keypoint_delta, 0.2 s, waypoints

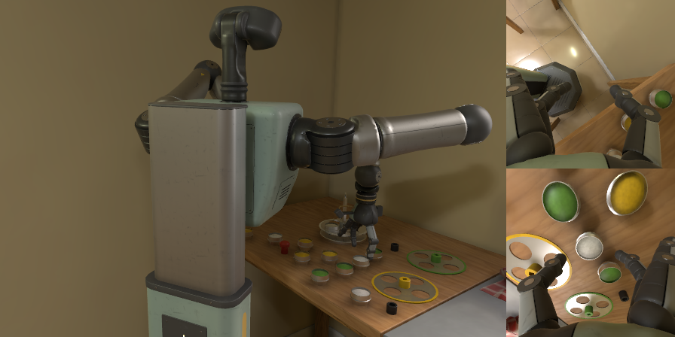R 341 516 1198, -1 100 0, -27 -1 96, 76, tips 0 -48 145, 23 100 131, 0 46 147, -23 103 129. L -118 456 1310, -50 87 3, 7 1 100, 59, tips 0 40 145, 23 -101 131, 0 -38 147, -23 -102 129. Base. Camera 582, 0 22 98, 100 -1 0

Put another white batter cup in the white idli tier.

R499508499499500507503500493t500505500i500502498m500495500r500500500 L500500500500500504500500495t500500501i500497497m500500500r500500500 B500500500
